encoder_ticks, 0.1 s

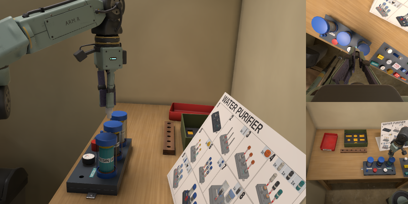R joints 84 112 -59 114 124 -106 26, 568 -118 235, 2 0 -100, 26 -96 0, 8. Torso joints 608. Base. Camera 530 -863 459, 20 94 -29, 98 -20 4
3003,3324,1379,3344,3457,844,2344,8,608,0,0,2048

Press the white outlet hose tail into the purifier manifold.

3092,3290,1437,3396,3484,805,2323,0,609,0,0,2048
